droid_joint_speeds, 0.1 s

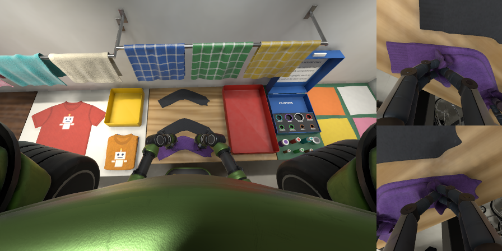R joints -19 -18 89 39 -48 113, 328 -83 38, 0 0 -100, -42 -91 0, 0, tips 0 -7 146, 12 4 148, -12 5 147. L joints -13 -21 92 38 -48 114, 326 111 45, 0 1 -100, 51 -86 -1, 0, tips 0 7 147, 12 -7 147, -12 -7 147. Torso joints 816. Base. Head 0 69. Camera 87 0 1016, 36 0 -93, 0 -100 0

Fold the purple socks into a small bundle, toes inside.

[-0.11, 0.09, -0.12, -0.02, 0.09, 0.08, 1.00, 0.000, 0.000, 0.000, 0.000, 0.000, 0.000, 0.000, 0.000, 0.000, -0.16, 0.13, -0.22, -0.01, 0.16, 0.10, 1.00, 0.000, 0.000, 0.000, 0.000, 0.000, 0.000, 0.000, 0.000, 0.000, 0.000, 0.000, 0.000, 0.00, 0.00, 0.00]
